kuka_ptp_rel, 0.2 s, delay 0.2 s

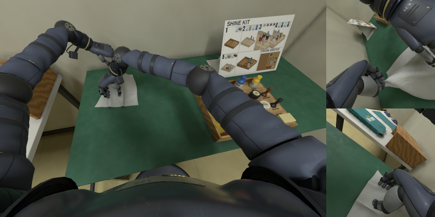R joints 78 -11 -85 52 99 -58 -39, 512 233 61, -1 1 -100, -10 99 1, 40, tips 15 19 124, 21 74 125, 4 74 125, -13 75 122, -27 77 110. L joints 81 36 -75 50 112 -72 -81, 689 255 107, 21 1 -98, -10 99 -2, 0, tips 16 -45 122, 22 -57 126, 4 -55 124, -13 -51 122, -28 -53 109. Torso joints 628. Base. Head -3 57. Camera 120 -3 526, 54 -3 -84, -5 -100 0

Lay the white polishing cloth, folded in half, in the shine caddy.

R: PTP_REL {A1 0.28, A2 0.00, A3 0.13, A4 0.18, A5 0.00, A6 -0.18, A7 0.27}
R: GRIP(39.1)
L: PTP_REL {A1 0.36, A2 2.42, A3 0.19, A4 4.80, A5 -0.91, A6 1.26, A7 2.00}
